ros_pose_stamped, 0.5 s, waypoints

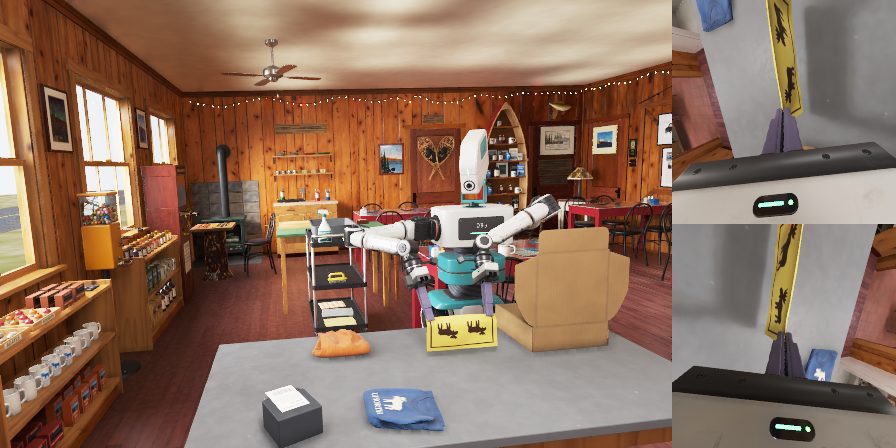R 504 -352 141, 49 14 -86, 87 1 50, 2. L 504 -140 141, 50 -14 -86, -87 0 -50, 2. Base. Camera 1912 -830 672, -98 12 -13, 12 99 -4
right_pose: {position: {x: 0.5038, y: -0.3516, z: 0.1415}, orientation: {x: 0.666, y: 0.697, z: 0.230, w: 0.134}}
right_gripper: {position: 0.0020}
left_pose: {position: {x: 0.5039, y: -0.1397, z: 0.1411}, orientation: {x: -0.668, y: 0.694, z: -0.230, w: 0.136}}
left_gripper: {position: 0.0018}
base: {forward: 0.0000, left: 0.0000, turn_left: 0.000}

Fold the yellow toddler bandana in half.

right_pose: {position: {x: 0.5089, y: -0.3515, z: 0.1421}, orientation: {x: 0.663, y: 0.695, z: 0.240, w: 0.144}}
right_gripper: {position: 0.0051}
left_pose: {position: {x: 0.5091, y: -0.1401, z: 0.1412}, orientation: {x: -0.664, y: 0.693, z: -0.239, w: 0.148}}
left_gripper: {position: 0.0000}
